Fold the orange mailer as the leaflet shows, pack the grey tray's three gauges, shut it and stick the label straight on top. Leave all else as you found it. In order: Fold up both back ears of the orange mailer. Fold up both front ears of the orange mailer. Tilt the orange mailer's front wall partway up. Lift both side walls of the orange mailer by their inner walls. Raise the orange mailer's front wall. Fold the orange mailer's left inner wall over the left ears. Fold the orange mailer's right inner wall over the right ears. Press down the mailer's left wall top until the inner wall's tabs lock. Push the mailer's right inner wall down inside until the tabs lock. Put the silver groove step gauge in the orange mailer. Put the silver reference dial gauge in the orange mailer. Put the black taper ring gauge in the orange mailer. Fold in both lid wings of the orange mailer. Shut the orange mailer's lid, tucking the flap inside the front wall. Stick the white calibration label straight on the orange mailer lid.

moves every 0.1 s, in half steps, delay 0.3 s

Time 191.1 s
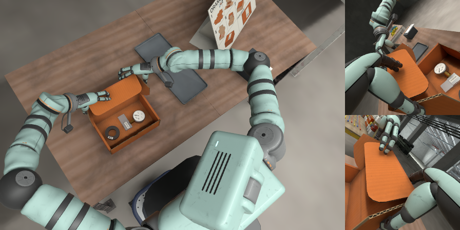C569 R491745379463592490407463503081t514493603i517588605m504590605e601703379 L461740350517597516419523446081t513509603i518411604m503410606e436669268

hold
Lm500506500
R497496494502500500500 L504498497502500500500t499497500
R494496489504494501500t502501500 L508496497509498495500
R490496483504488501500 L512494498515496492500t500496501
R487496480502488502500 L514492498513496494500m499503501
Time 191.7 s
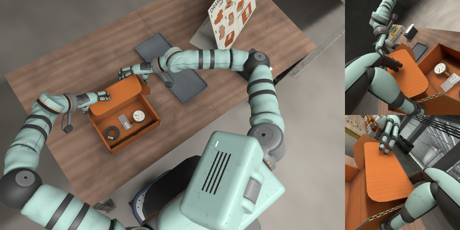C569 R491745379463592490407463503081t513492602i517588605m504590605e601703379 L461740350517597516419524446081t513509603i518411604m504411605e436669268

R489496481502492502500i501501500 L512494500510496499500m499500501
R496496488502496502500t501503501i502501500 L508496501
L506498499502500500500t499495501m499498500
hold
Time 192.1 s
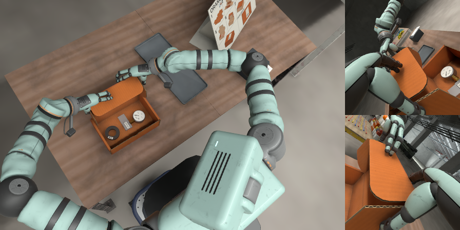C569 R489745376463592490408462496081t514491602i516589604m504590605e599704379 L463739350521594526421532447081t513510602i518411604m504415605e433672264

R500498498i502499500 Lm499498500
hold
Rt500503500 Lm499499500
Lt498497500m499499500
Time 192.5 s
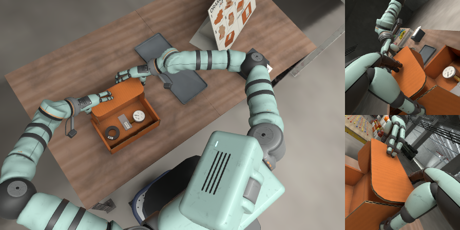C569 R489744376462592490408462495081t514491602i517590604m504590605e599704379 L463739350521594528422533447081t514509603i518411604m503412605e433672263

hold
hold
hold
Rt499503500 Lm500501501
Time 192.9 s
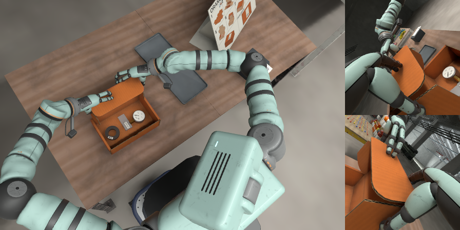C569 R489744376462592490408462495081t514491602i518589604m504590605e599704379 L463739350521594528422533447081t514508603i518411604m503410605e433672263

hold
Lt498498500
hold
Lm501502500
Rt500503501 Lt497497500
hold
Ri501502499
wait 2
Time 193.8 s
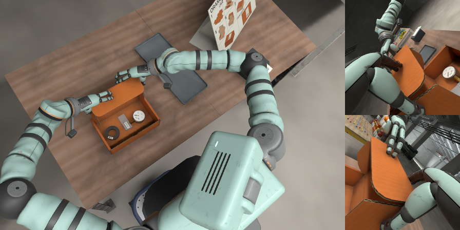C569 R489744376462592490408462495081t513491602i518588605m504590605e599704379 L463739350521594528422533447081t513508603i518411604m503409605e433672263

Lm500503501
Ri500502499
Rt500502500
hold
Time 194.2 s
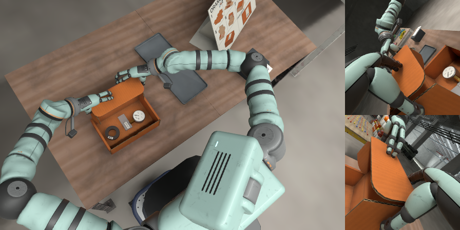C569 R489744376462592490408462495081t513492602i518588605m504590605e599704379 L463739350521594528422533447081t513507603i518411604m503410605e433672263

Ri501503498 Lt499498500
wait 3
Ri501503498
Lm500504501
hold
Ri501503498
Ri501503498 Lm500504500
Ri501503498
Ri501504497
L502498500
Rt501502500 Lt499498501
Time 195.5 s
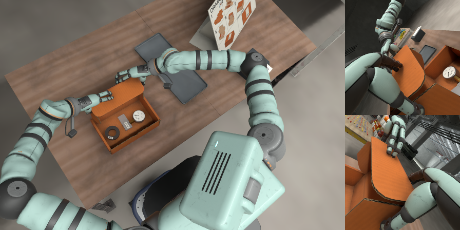C569 R489744376462592490408462495081t513492602i518589604m504590605e599704379 L463739350521594528422533447081t513507602i518411604m503410605e433672263

hold
Lt500498501m500503501
Ri500503498
Ri500503498
